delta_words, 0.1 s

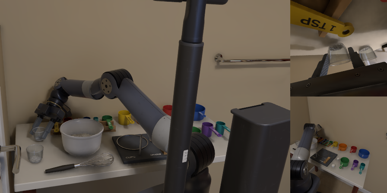R -386 615 1154, -32 70 -64, 89 -1 -46, 50. Base. Camera 1491, 2 35 94, 100 -7 0

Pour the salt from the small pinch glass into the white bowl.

R right 12 up 31 tipaway 3 ccw 1 tipright 1 close 11
